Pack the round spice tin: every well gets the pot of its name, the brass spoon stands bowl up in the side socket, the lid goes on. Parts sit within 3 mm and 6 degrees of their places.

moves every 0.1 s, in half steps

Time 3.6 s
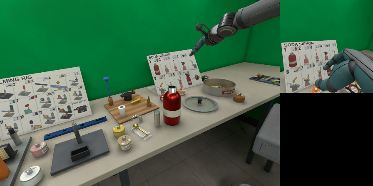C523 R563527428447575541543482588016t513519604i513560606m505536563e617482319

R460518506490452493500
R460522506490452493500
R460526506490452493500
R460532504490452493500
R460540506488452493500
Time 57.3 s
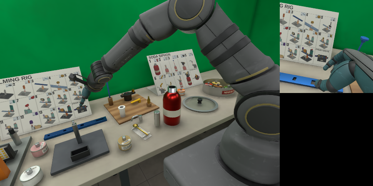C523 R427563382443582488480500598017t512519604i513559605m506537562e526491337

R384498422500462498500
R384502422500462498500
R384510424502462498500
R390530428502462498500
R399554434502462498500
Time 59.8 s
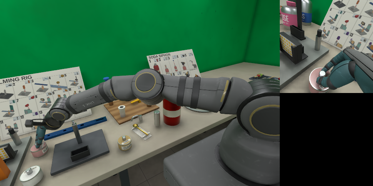C523 R388591355458584465437500577005t513526605i513550606m506537562e502535340

Rt501507498i501492497m500500498
Rt501511497i502489496m500500497
Rt501511497
Ri502489496m500500497
R504496500
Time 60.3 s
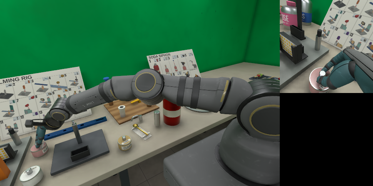C523 R388591355458584465437500577004t513527604i514549605m506537558e502535340

Rm500500497
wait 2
Rm500500498
hold
R502482502500502500500
R502454502500506500500m500501498
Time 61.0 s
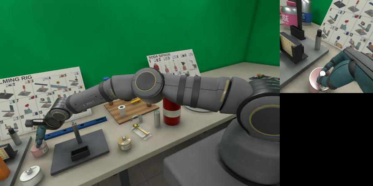C523 R389590355458584465437500577004t513527604i514549605m506537554e502534340

R510420505500512500500
R522390509500520500500e516406493
R539378520500528500500
R558380533500532500500
R578396548500534500500
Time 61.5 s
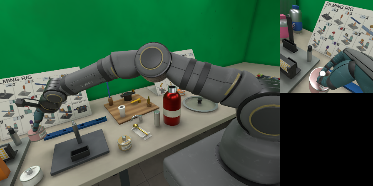C523 R393570358453584472449500586004t513527604i514549605m506538553e507515339

R595414559500534500500
R607434564500534500500
R614450568500534498500
R618466572500534498500t502511496
R620478575500534498500
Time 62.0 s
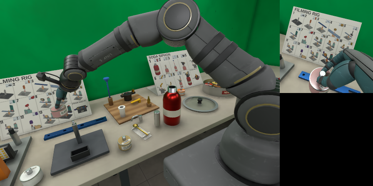C523 R412557370448584483469500595004t513527604i514549605m506538553e522495338

R622488575500534498500
R622494575500534498500e555452475
R622496573500534500500
R622498575500534500500
R622498575500534500500
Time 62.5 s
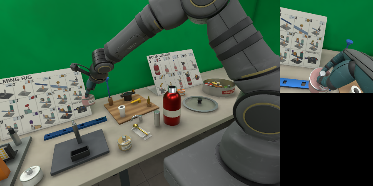C523 R440554387445584498496500600004t513527604i514549605m506538553e534484333

R622498573500534498500
R622498571500534498500
R622500569500534498500
R624500569500534500500
R627500567500534500500
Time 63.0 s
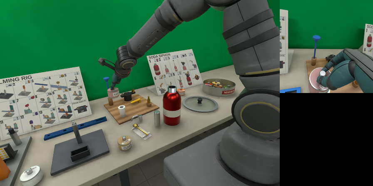C523 R465554402447584511520500598004t513527604i514549605m506538553e543480330

R627498563500534500500
R627498561500534500500
R627500559500534500500
R629500557498534500500
R631500555500534498500
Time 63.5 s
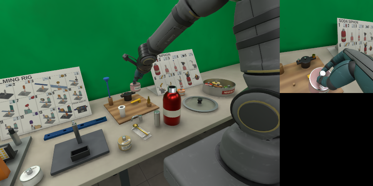C523 R492554415451584524543500590004t513527604i514549605m506538553e550477328

R631498553500534498500
R631498551500534498500
R632498549500534500500
R632500547500534500500
R634500545500534500500
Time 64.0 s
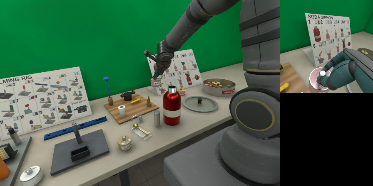C523 R519554426458584535564500577004t513527604i514549605m506538553e554477327

R634498543500534500500
R634498541500534500500
R634498537500534500500
R636500535500534500500
R636498533500534498500
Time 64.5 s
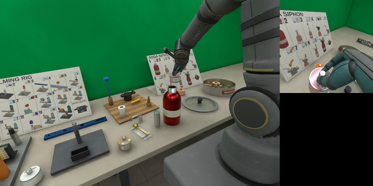C523 R548554435467584544581500559004t513527604i514549605m506538553e556477330

R636498533500534498500
R637498531500534498500
R637500531500534500500
R637500529500534500500
R637498531500534500500
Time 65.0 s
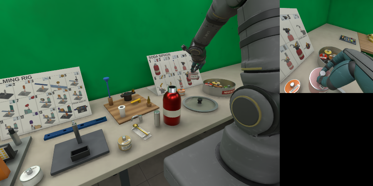C523 R574554441478584550592500540004t513527604i514549605m506538553e559479337

R637498531500534500500e513524549
R637500531502534500500
R635504531502534498500
R635512529500534498500
R629532529500534500500
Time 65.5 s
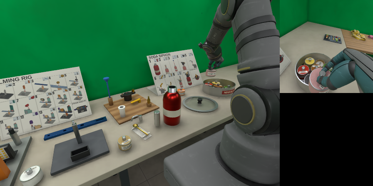C523 R605555448492584554599500514004t513527604i514549605m506538553e563485348

R617556526500534500500
R593574521502532500500
R561584513502528498500
R532572508502522498500
R512544503
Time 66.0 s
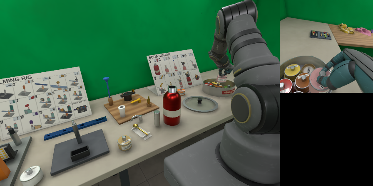C523 R624569452504584554600500493004t513527604i514549605m506538553e568497361

hold
R500504500
hold
hold
hold
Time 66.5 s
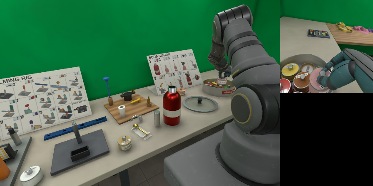C523 R624571452506584555599500490004t513527604i514549605m506538553e567499363

Rt503511497i501490497
hold
R498500498
hold
hold
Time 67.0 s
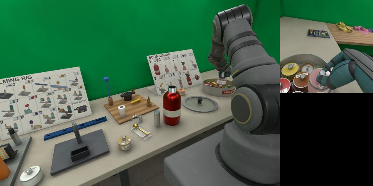C523 R624572452506584555600500490004t515528604i513550606m506538553e567499363

Rt500510497i502488496
hold
hold
R502504498
R504512494
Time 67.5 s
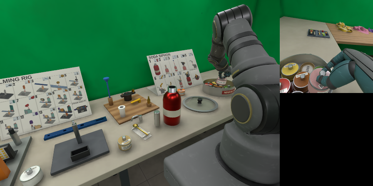C523 R624572452506584555600500490004t514527604i513550606m506538553e567499363

R506530494
R504546496
R500562498e489532525
R500568500e485536527
R498560500e487536525
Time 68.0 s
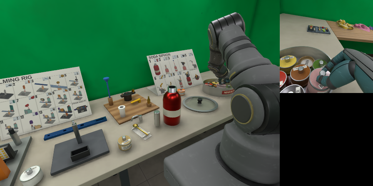C523 R625583451506584555599500490004t514527604i513550606m506538553e565503366

R500548500e491528520
R500534498e493520512
R500524500t500507498i502491497e495516510
Rt500502499i501497499e498510506
R500506500t500499500i500501500
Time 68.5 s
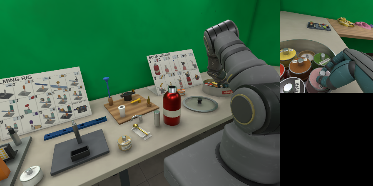C523 R625589451506584555600500490005t514527604i514550606m506538553e564508369

Rt500499500
Rt500499500i499502500
Rt500499500i499502500
hold
Ri500501500
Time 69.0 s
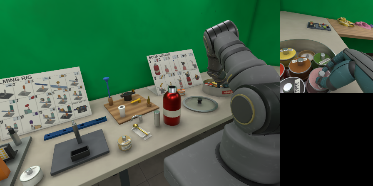C523 R625589451506584555600500490009t514524604i513553606m506538553e564508369

R500498500
hold
hold
R500468500t500495500i500507500m500500502
R498436500t500493500m500499503
R494398496502496500500t499494500m500499506
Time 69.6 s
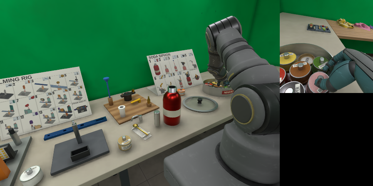C523 R625583451506583555600500490016t514519604i513559606m506538555e565505368

R488378491502492502500t499499500m500499506
R477368481504490502500m500499506e500420432
R461368472504490502500e490420421
R442378459504490500500
R427390448506490500500
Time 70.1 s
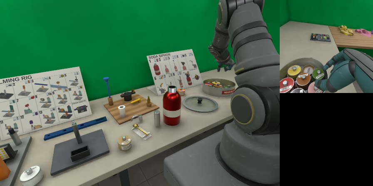C523 R617557446501582558600501497016t513519604i513560606m506536562e564489353

R415408437506492500500
R406422431506492502500
R398438424504492502500
R392450422504490502500
R388464420504490500500
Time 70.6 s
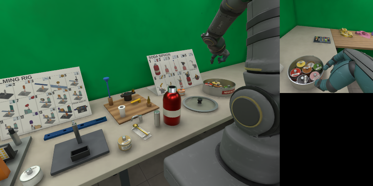C523 R597542431497579561600502503016t513519604i513560606m506536562e561477330

R384474418504490500500
R384482416504490500500
R384488416504490502500
R382494416504490502500
R382498416504490502500
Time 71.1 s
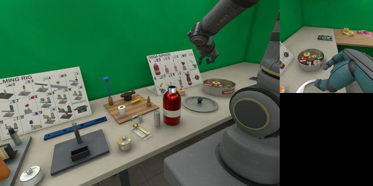C523 R572538413492577563599502511016t513519604i513560606m506536562e564475309

R382500416504490500500
R382500418504490500500
R384502418504492502500
R382502418504492502500
R382502416504490502500
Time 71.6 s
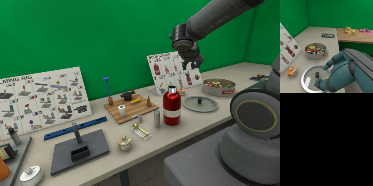C523 R550538398488575566599502517016t513519604i513560606m506536562e569476298

R382502416504490502500
R382502416504490502500
R382502416504490502500
R382506418504490502500
R382510416504490502500
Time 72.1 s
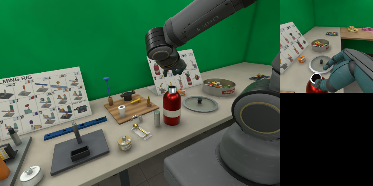C523 R526538380482572567597502524016t513519604i513560606m506536562e569476299

R382516418504490502500
R382524416504490502500
R384534418504490502500
R386544420504490502500
R390556424504490502500
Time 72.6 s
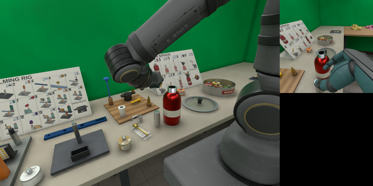C523 R502543362477569569595501530016t513519604i513560606m506536562e556475311

R398570426504490502500
R409588433504490502500
R421602442504490502500
R436618454504490502500
R454626465504490502500
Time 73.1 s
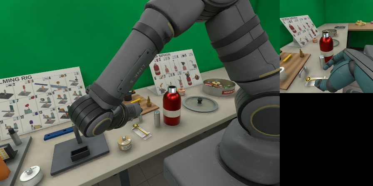C523 R482564348472566569593501537016t513519604i513560606m506536562e530484324

R471620478504490502500
R485602487504492502500
R494568494
R500534498500496500500
hold
